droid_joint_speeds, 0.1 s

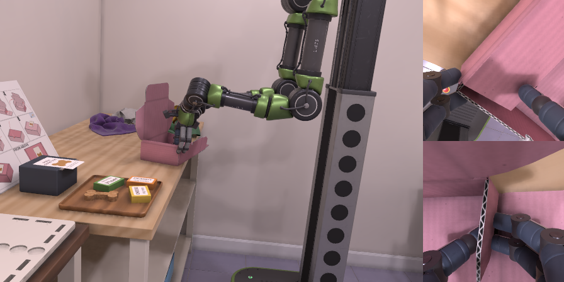R joints -9 -4 91 42 -56 88, 527 -93 21, 41 1 -91, -19 -98 -9, 0, tips 0 -10 144, 12 6 145, -12 2 143. L joints -2 -6 103 44 -71 109, 485 115 73, 16 -13 -98, 39 -90 18, 53, tips 0 34 146, 12 -40 147, -12 -32 147. Torso joints 747. Base. Camera 311 1495 414, 4 -97 -22, -99 -6 8

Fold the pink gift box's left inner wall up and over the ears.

[0.00, 0.00, 0.00, 0.00, 0.00, 0.00, 1.00, 0.000, 0.000, 0.000, 0.000, 0.000, 0.000, 0.000, 0.000, 0.000, -0.48, 0.26, -0.19, -1.08, -0.20, 0.72, 0.75, 0.000, -0.090, -0.030, 0.000, 0.059, -0.014, 0.000, 0.071, -0.019, 0.000, 0.000, 0.000, 0.00]
